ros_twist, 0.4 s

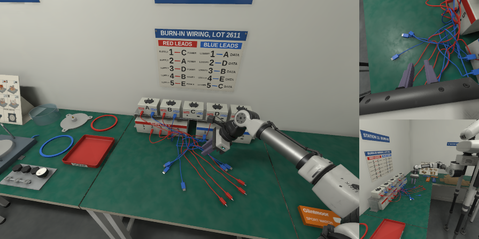R 718 -41 130, 4 56 -83, 100 -6 1, 26. Base. Head 7 39. Camera 255 11 659, 77 10 -63, 13 -99 0

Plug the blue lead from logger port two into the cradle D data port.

twist: {linear: {x: -0.074, y: 0.061, z: -0.026}, angular: {x: -0.01, y: -0.02, z: 1.49}}
gripper: {position: 0.026}
cmd_vel: {linear: {x: 0.000, y: 0.000}, angular: {z: 0.000}}
head: {pan: 0.00, tilt: 0.00}
